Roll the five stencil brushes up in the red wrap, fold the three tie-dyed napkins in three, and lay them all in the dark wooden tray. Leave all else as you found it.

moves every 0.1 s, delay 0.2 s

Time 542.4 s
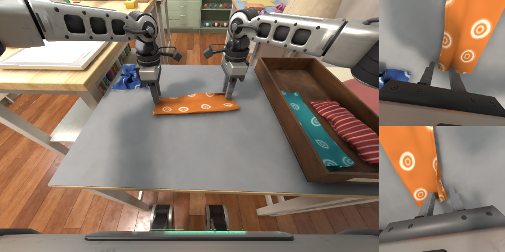C553 R534588350500600492493508599033e582528301 L469588344500600491505491401035e419516300 E500553

L500502500
R500501500
hold
hold
R500501500
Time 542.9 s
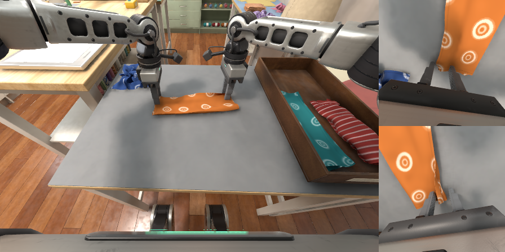C553 R534589350500600492493508599033e581529301 L469589344500600491505491401035e419517300 E500553

R500502500 L500502500
R500503500
R500503500 L500502500
R500504500
R500504500499500500500
hold
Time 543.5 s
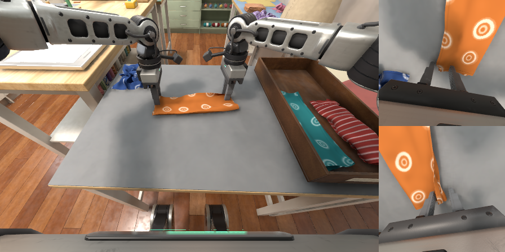C553 R534590351500600492493508599032e581529301 L469589344500600491505491401035e419517301 E500553

hold
R500504499497500500500 L500502500498501500500
R500504499495500500497 L500503500496501500497
L500503500496500500500
R500505498497500500497 L500503499498500500495
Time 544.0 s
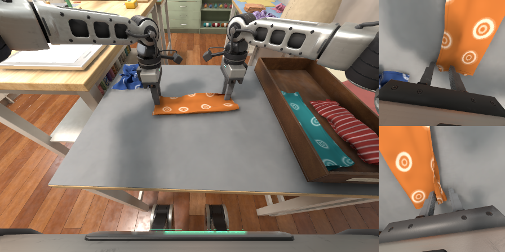C553 R534589351500599489494511599030e580529302 L469589345500599489505489401034e420518301 E500553

L500503498499500500500
R500505496497500500497 L500503497498500500496
hold
R500505495497500500497 L500503497498500501497
R501505494 L500503496
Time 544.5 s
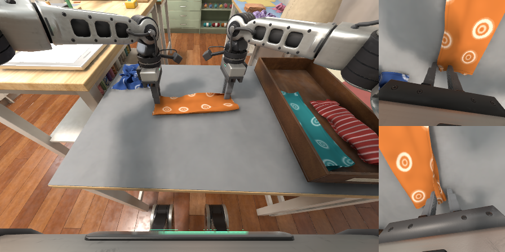C553 R534589351500599487494513599025e579529302 L469589344500599487505487401026e420518301 E500553

R501505494497500500496 L501503495498500500497
L501503495497501500500
R500505495496500500497 L501503496497501500496
R500505494 L501503495
R500505495496500500495 L500503496497500500497
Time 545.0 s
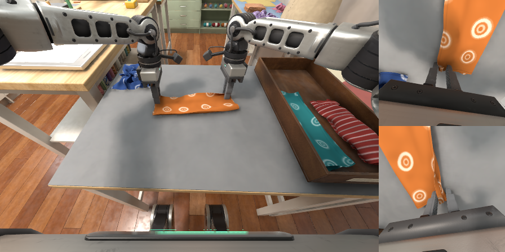C553 R534589350500599486494514599018e579529302 L469589343500599485505485401017e420518301 E500553

R500505494 L501503495
R501504495496500500497 L501502496497500501496
L501502496
R500504495497500500494 L500502496498501500494
R500504494497500500494 L500502495498501500494
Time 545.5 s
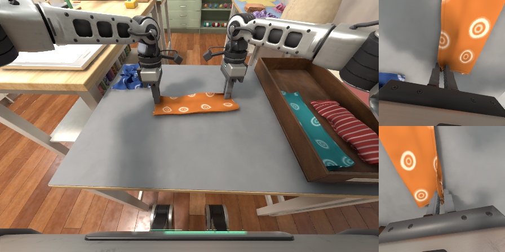C553 R534589349499598483493517598012e579530302 L469589342500598483506483402011e421518301 E500553

R501503494 L500501496
L500501497
R501503496 L500501497
hold
L500501499
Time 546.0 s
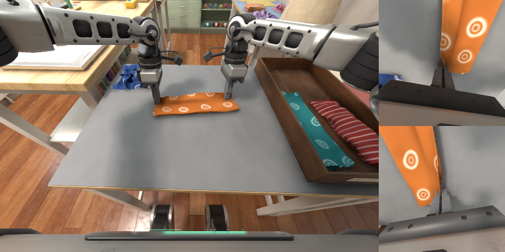C553 R534589347499598481493519598003e580530302 L469589341500598481505481402003e420518301 E500553

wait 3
R500500497500500499500 L500498499501500500500
R500498497501501499500 L500496499
R500494498 L500493499502500500500
R500491499502501500500 L500491499502501499500
R500489498503501500500 L500488499503501499500
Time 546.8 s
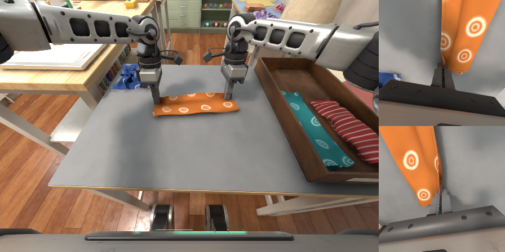C553 R534588346500598482494518598003e580529301 L469588340500599483505483402003e419517300 E500553

R501487497503500500500 L500487499504500500500
R500485496503500500500 L500485498503500500500
R500483496503500500500 L500483497503500500500
R500482495503501499500 L500482497503500500500
R501481494503501499500 L501481497503500500500
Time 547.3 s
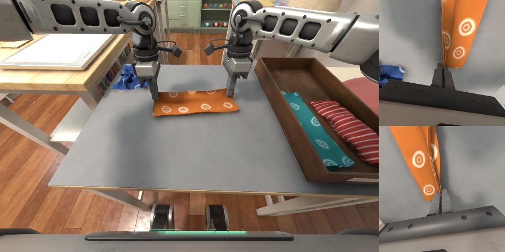C553 R534581345500599488495512599003e584525300 L469580339500599489504489401003e416512298 E500553

R501481494503500500500 L501481496503500500500
R500482494503500500500 L501482497504499500500
R500483495503500500500 L500484497503500500500
R500485496503501500500 L500485497503500500500e497488494
R500488496503501500500 L501488498503500500500
